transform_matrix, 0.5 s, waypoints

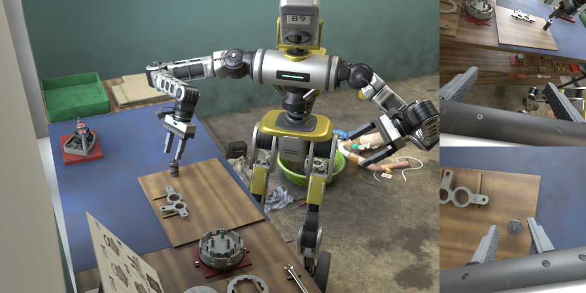R 405 -346 955, 33 -18 -93, -49 -87 0, 48. L 397 256 1070, 24 -78 -57, -91 -39 16, 110. Base. Camera 1705 242 1864, -81 -26 -53, -30 95 -2
right matrix: 0.810 -0.486 0.327 0.405 -0.450 -0.874 -0.184 -0.346 0.375 0.002 -0.927 0.955; gripper: 0.048
left matrix: 0.351 -0.906 0.239 0.397 -0.480 -0.393 -0.785 0.256 0.804 0.161 -0.572 1.070; gripper: 0.110
base: 0.000 0.000 0.000

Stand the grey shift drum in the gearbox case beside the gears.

right matrix: 0.808 -0.487 0.332 0.405 -0.452 -0.873 -0.181 -0.347 0.378 -0.004 -0.926 0.906
